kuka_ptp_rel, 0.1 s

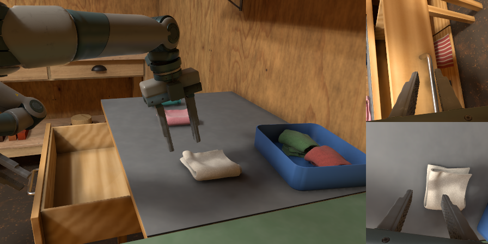R joints 102 33 -103 69 -87 76 -54, 801 -282 891, 24 0 -97, 97 0 24, 58. L joints 50 13 -112 140 -20 -110 9, 396 -51 714, 79 -34 -51, -55 0 -84, 32. Torso joints 567. Base. Camera 566 -939 1203, 31 88 -35, 95 -32 3

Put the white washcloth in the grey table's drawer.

L: PTP_REL {A1 0.54, A2 -0.41, A3 1.04, A4 0.58, A5 1.24, A6 1.04, A7 -0.45}
